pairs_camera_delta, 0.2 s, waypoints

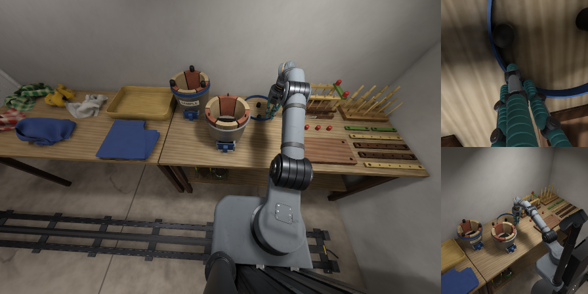R 322 -205 955, 0 54 84, -45 -75 49, 27. Base. Camera 725, 0 -54 -84

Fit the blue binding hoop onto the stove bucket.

position x=+0 y=+7 z=+13 rotation rx=+0.2 ry=+0.0 rz=+0.0 | base forward=+0 left=+0 turn_left=+0.0
